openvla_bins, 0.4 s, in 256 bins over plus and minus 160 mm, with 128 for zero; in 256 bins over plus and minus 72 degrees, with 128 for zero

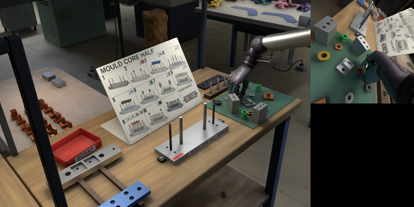R 359 -26 1366, 6 86 50, -87 29 -40, 8, tips 15 31 124, 15 63 125, 7 44 71, -10 40 63, -21 39 57. Base. Camera 702, -6 -86 -50

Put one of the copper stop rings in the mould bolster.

114 79 84 128 125 126 0 128 128 128 128 128 128 128 128 126 128 128 126 128 128 126 128 128 128
